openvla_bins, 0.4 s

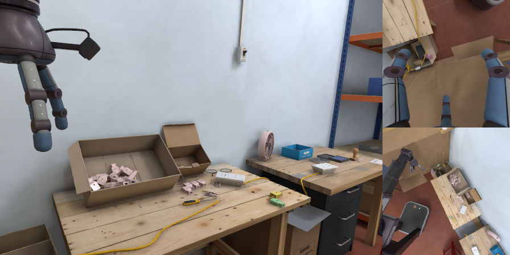R -233 3 337, -5 99 16, -18 15 -97, 142, tips 0 -82 147, 71 41 147, -71 41 147. Camera 392, 5 -99 -16

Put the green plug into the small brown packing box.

163 124 158 118 172 147 211 128 140 127 117 122 128 139 122 128
